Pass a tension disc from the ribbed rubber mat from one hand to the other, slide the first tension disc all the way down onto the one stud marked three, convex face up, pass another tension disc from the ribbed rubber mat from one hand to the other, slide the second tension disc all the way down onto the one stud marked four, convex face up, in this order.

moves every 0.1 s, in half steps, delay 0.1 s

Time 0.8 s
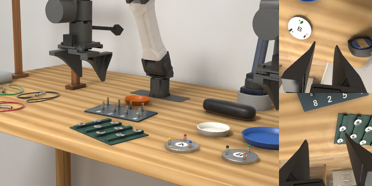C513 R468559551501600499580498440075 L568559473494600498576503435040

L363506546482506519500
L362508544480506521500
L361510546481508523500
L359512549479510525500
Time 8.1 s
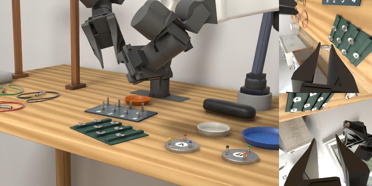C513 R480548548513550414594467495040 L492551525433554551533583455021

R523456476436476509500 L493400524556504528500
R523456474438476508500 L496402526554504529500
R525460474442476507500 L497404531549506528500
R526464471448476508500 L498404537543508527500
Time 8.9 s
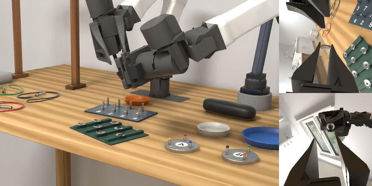C513 R487545542527510404593473524040 L489543531429520568523597494021

R516482490482490504500
R517488492
hold
hold
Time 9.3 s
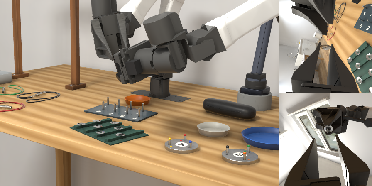C513 R487542541530503405593478528040 L489539533429515569519598499021

hold
hold
R508502482502496500500 L510470510499504506500
R506498462505498503500 L508478508501502504500
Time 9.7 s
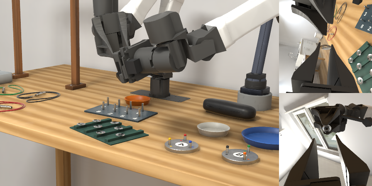C513 R488541540530501405593479529040 L488538533429514569519598499021

R508496447505498503500 L508480506
R504494439
R500500445505504503500
R499510453
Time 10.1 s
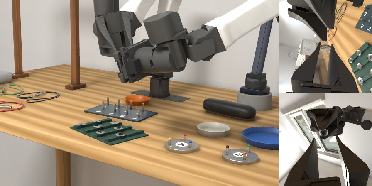C513 R491540535534502406592480533040 L488539533429514569519598499021

R498512464506506499500
R494508473
R492504481
hold
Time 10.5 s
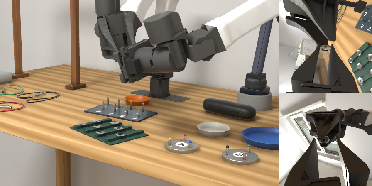C513 R492541530534504406592479532040 L488539533429514569519598499021

hold
R491498490502502501500
R493498489
hold
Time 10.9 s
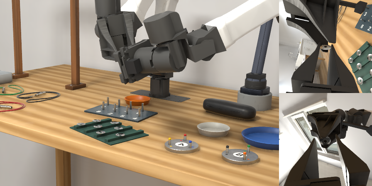C513 R492541530533504406593479531040 L488539533429514569519598499021

hold
R494496491498502499500
R491492490496504499500
R491490490
hold
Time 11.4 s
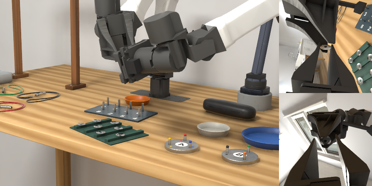C513 R492541529533504406593479531040 L488539533429514569519598499021

R492492492496504499500
hold
hold
hold
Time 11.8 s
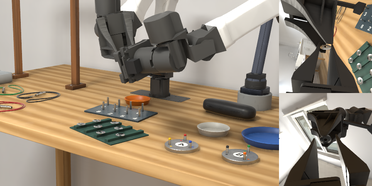C513 R491540529532503405593479531040 L488539533429514569519598499021

R495500495500502500489
R497502497
R497502497500502500479
hold
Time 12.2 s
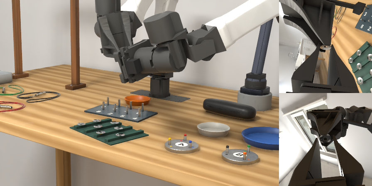C513 R491540529532502405593479531029 L488539533429514569519598499021

hold
R498502499500500500493
R498502499499500502500
hold
R499502496499500502500
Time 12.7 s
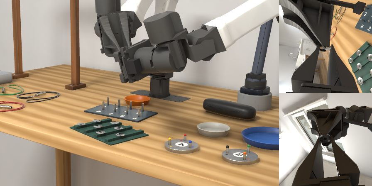C513 R491540529532502405593478530021 L488539533429514569519598499021

hold
hold
L506480507501502504513
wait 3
R498504509500500502500 L509472494499502504506
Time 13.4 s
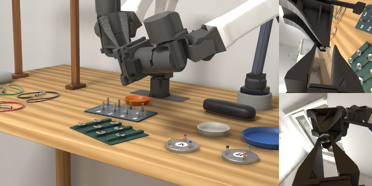C513 R491540529531502405593478530021 L489539533429514569519598499034

R494508528504500501500 L515458474494500508500
R490506543509500502500 L512476454486498503500
R485496551514498507500 L503518440474494496500
R485494553519500510500 L495540433461492491500
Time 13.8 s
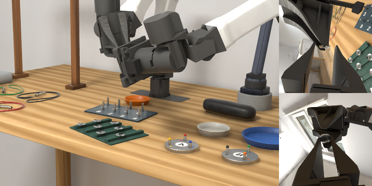C513 R490540530530503405593478529021 L489539532429515569519598498040

R488500548525500511500 L493556442452492488500
R486504546531502511500 L491578461446494482500
R489516550537502510500 L495598479445496476500
R491530558543502507500 L500606484445496474500
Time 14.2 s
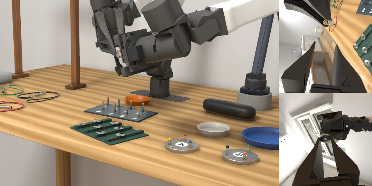C513 R486539536527512405595481525021 L488537524426525562516597481040

R492546563550502505500 L502600483443496474500
R493552569557502505500 L505592485441496477500
R494552573561502506500 L502582483440496479500
R497554575563500508500 L501580479440496481500
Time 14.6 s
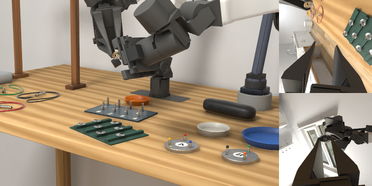C513 R484541542525530408596481520021 L487545521426543552524588459040

R501558576566498509500 L500580475438494481500
R502558578566498511500 L498580474438494481500
R499554576566498511500 L498582472438494481500
R495548575565498514500 L497578470438494481500
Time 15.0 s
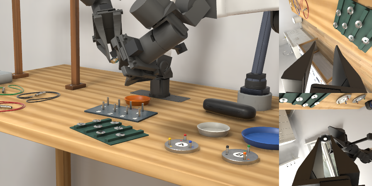C513 R483546550523553418597481515021 L486551519427558537528574439040

R490544574565498514500 L497576470439494483500
R488542573563500516500 L495578468439494483500
R486540573563500516500 L490586467439494485500
R484540573563502516500 L488590466437494486500
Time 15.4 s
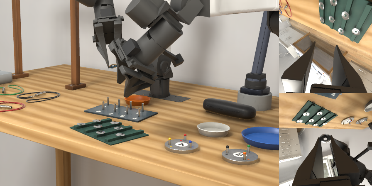C513 R482552558519573435598484510021 L485557517429568519533555423040

R484538572563504514500 L488592466437494486500
R484540572563506514500 L488588466437494486500
R484542573565506514500 L490588467438494488500
R487546577565506514500 L491588469440494487500
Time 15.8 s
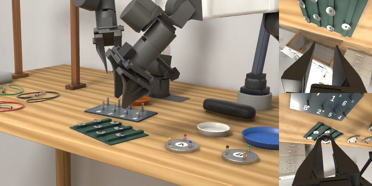C513 R480558566514589456599487505021 L484564515432573499537533413040

R487550579567506513500 L493588471444494488500
R486550571561506515500 L491582471451494491500
R480552556551504517500 L492576473459496493500
R482552545543504517500 L493566477470496495500
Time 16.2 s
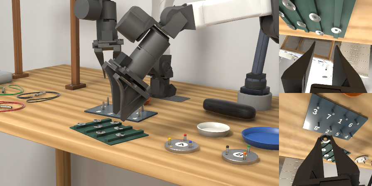C513 R478564574508598480600493502021 L483572513436574480540510409040

R484548537534504515500 L494556481
R485540524525504513500 L495548487485498497500
R487532515
hold
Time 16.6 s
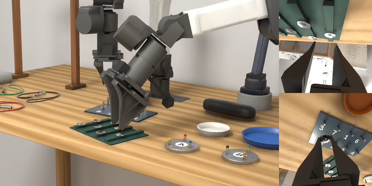C513 R477570580503600497600497500021 L483576510437572471542501409040

R493520504
hold
R496514501
hold
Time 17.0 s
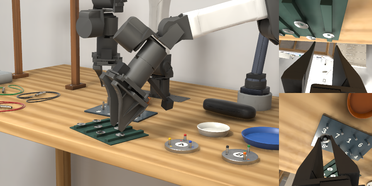C513 R476571581500600500600500500021 L482576509436571470543500410040

R502522501502502500500 L504540507496504493500
R511540502501502498500 L507540513499506488500
R515552501499504496500 L510544516501508485500
R514558499 L512550516502508483500
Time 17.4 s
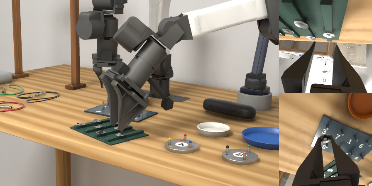C513 R476573581500600500600500499021 L482576509436571470542499409040

R509552494497502497500 L514550515
R504544489 L511544514
R501534487 L509536512501506487500
hold
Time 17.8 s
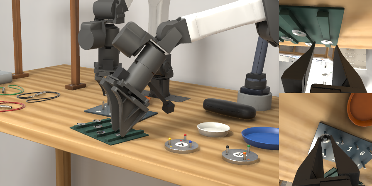C513 R478579582501600501600499498021 L483579510438573471542498409040

hold
hold
hold
hold
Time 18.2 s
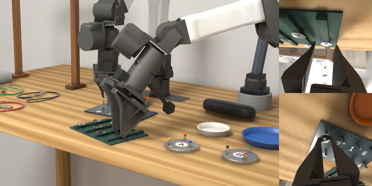C513 R477580581500600499600500498021 L484580510440574471542498409040

hold
R510516498501504496500 L506536507500504492500
R512516497501506496500 L509546504502502489494
L509548504
L509548504
R510514498501504496500
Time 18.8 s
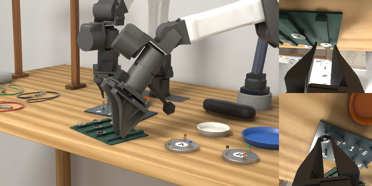C513 R477580581501600499600499497021 L484581510440574471542498409034

hold
hold
L507538504500502492494
hold
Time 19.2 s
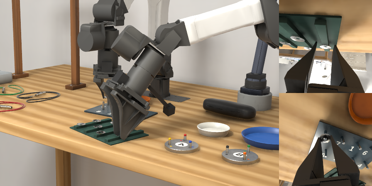C513 R477580581501600500600499496021 L484582510440575471542498409034

hold
hold
L507538504500502492491
hold
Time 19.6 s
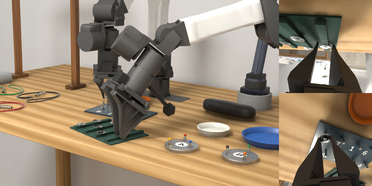C513 R477580581501600500600499496021 L484582510440575470542498409021

L507538504500502492496
hold
hold
R506514499501498496500
R506514499501494496500
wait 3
R506520501503496493500
R509526502504498493500
R509526502506498492500
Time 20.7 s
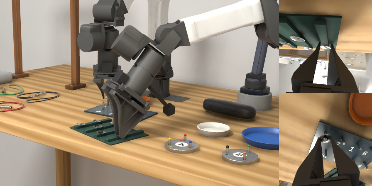C513 R477580581501600500600499497021 L484582510440575470542497409021

R509524502504498493500
hold
hold
R503510497500496498500
R499496494497494503500
R499494494495494503500
hold
R499494494
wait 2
R502508500500496498500
R505518503505498495500
R507520503
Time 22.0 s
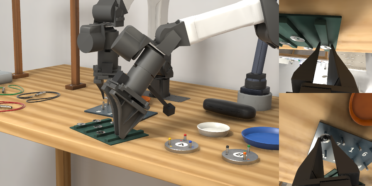C513 R477581581501600501600499498021 L484582510440575470542497409021

hold
hold
R502512501503496495500
R500506500500494498500
R500504498
hold
hold
R502512500503496497500
R505518503505498495500
R505520503507498494500
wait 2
R502506500500498498500
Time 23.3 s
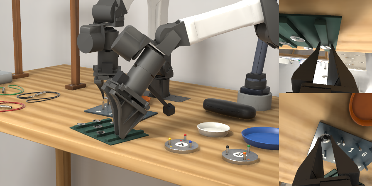C513 R477581581502600501600498498021 L484582510440575470542497409021

R499494496495498503500
R499492494
hold
hold
R500508500500498498500
R503520503505498495500
R505522505507498494500
hold
hold
R500508500500498498500
R497496497495500503500
R497494497
hold
R497494497495498503500
hold
hold
R502508500500498498500
R505520503505498495500
R507522504507498494500
hold
hold
R502508500500498498500
R499496496495500503500
R497494495
hold
hold
R497494495495498503500
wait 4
R500506498500498500500
R502516501505498495500
R503518503
hold
hold
R501506498500498500500
R499494496495498503500
R499492494
hold
hold
R501504498500500500500
R504516501503500495500
R504518501505500495500
hold
hold
R501506498500500500500
R499496496495500503500
R499494494
hold
hold
R502506500500500500500
R505516503503500495500
R505518503505500495500
hold
hold
R502504500500500500500
R499494496495500503500
R499492496
hold
R499492496
hold
R499492496495500503500
hold
hold
R502494500495496503500
R503494503495494503500
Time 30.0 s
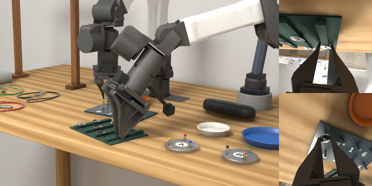C513 R477580581501600501600499498021 L484582510440574470542497409021

R503496505495492503500
hold
hold
hold
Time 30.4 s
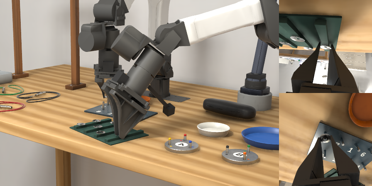C513 R477580582501600500600499500021 L484582510440574470542497409021

hold
R496498493495498503500
R493498487491498506500
R493498485
hold
R493498489
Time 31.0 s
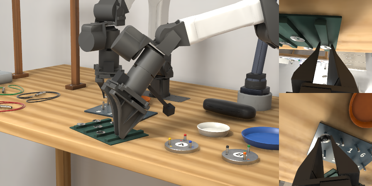C513 R477580582501600500600499501021 L484582510440574470542497409021

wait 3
R500510498500498500500
R502520501503498495500
R504522501505498495500
hold
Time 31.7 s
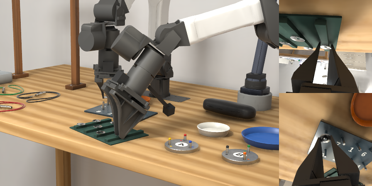C513 R477580581500600499600500501021 L484582510440574470542497409021

hold
R507502504501500498500
R510490508500502500500
R510486510498504500500
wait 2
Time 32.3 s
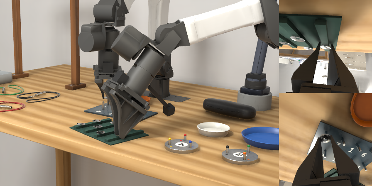C513 R477580581500600499600500500021 L484582510440574470542497409021

hold
R512496509501502498500
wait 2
R513502513505502495500
R514508517508502492500
R516510517
R516510515508502492500
hold
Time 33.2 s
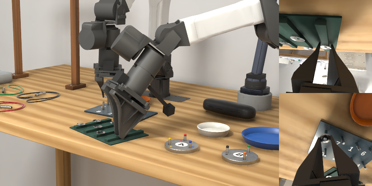C513 R477579582500600499600500500021 L484582510440574470542497409021

hold
hold
R511516512508500492500
R509522510510500491500
R509522510
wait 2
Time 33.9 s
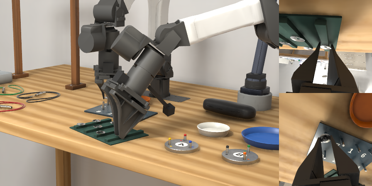C513 R477581582502600501600499500021 L484582510440574470542497409021

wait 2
R505518505503500497500
R502528501501500498500
R502536501
R502540501
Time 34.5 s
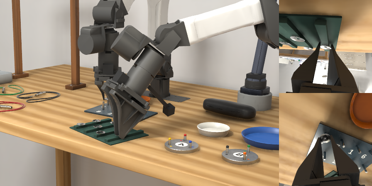C513 R477582582502600501600498500021 L484582510440574470542497409021

R502538501
R502534501
R502528501
hold
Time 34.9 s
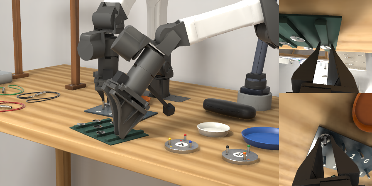C513 R477585582502600502600498500021 L484582510440574470542497409021

hold
R503522503502500500510
R503522503502500500509
hold
hold
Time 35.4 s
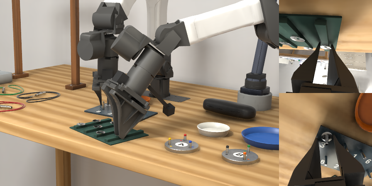C513 R477585582501600502600499500030 L484582510440574470542497409021

R506502501500500498500 L507512503503500495500
R503466497498500499500 L503464497505498503500
R506432490489500498500 L501420498514498509500
R509400484478500495500 L502382501528498514500
R509384469463500492500 L504358507541498517500
R514390462454498488500 L502352508550498521500
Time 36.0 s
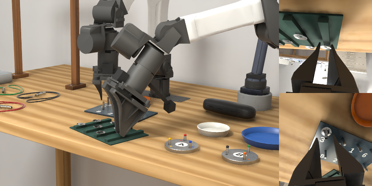C513 R477579580501600498600499500030 L484579510440576474542502409021

R517414459449496485510 L507362513554498522500
R515432451447494485500 L512382524557500518500
R518446445443494484500 L512406534559502515500
R519452442441494483500 L507426539561504515500
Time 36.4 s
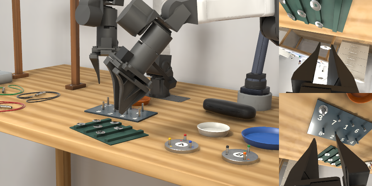C513 R477567575504597476600496500040 L484565509434574489542524413021

R521452440439496483500 L506432542561504517500
R520450434435498484500 L507428537561504517500
R519450432435498484500 L510420535561504517500
R520452434435498484500 L508416533560502519500
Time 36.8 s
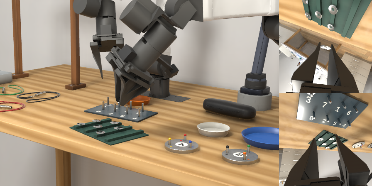C513 R479561569511587453599488501040 L484561513431572508540547421021

R518454434435498484500 L506412534560502521500
R517452432435498486500 L502412536558502521500
R515450433435498486500 L500408535559504523500
R513448431433498487500 L499408531557504526500
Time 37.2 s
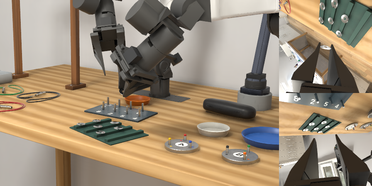C513 R482556561517571432598482505040 L486557516429565525538567436021

R513446431433498487500 L499408529557504526500
R518444428433496487500 L500408527557502526500
R520442428434494489500 L498404525557502526500
R521440430436494490500 L500402527557502526500
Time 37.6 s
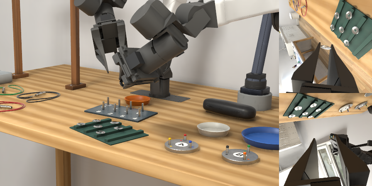C513 R484552554521550416597477511040 L486553519426553540535582455021

R515444433440496489500 L500402527557504526500
R514452435446496490500 L502402528557504526500
R508456439451498491500 L503406532557504526500
R501456440454500494500 L506408544557506524500
